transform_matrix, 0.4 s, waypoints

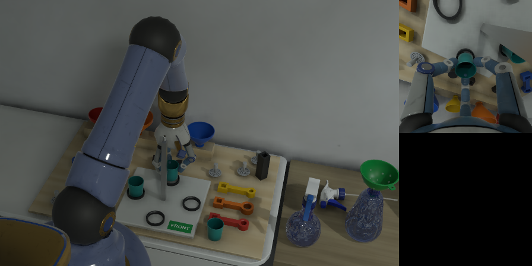R 521 -42 73, 1 0 -100, 1 100 0, 33, tips 0 -24 146, 22 12 146, -22 12 146. Base. Camera -650 -339 1140, 77 15 -62, 23 -97 5
matrix: -1.000 0.006 0.006 0.521 0.006 1.000 0.001 -0.042 -0.006 0.001 -1.000 0.073; gripper: 0.033; thumb: 0.000 -0.024 0.146; index: 0.022 0.012 0.146; middle: -0.022 0.012 0.146
base: 0.000 0.000 0.000

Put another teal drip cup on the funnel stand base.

matrix: -1.000 0.006 0.008 0.522 0.006 1.000 0.001 -0.042 -0.008 0.001 -1.000 0.062; gripper: 0.019; thumb: 0.000 -0.015 0.142; index: 0.009 0.005 0.140; middle: -0.010 0.006 0.141
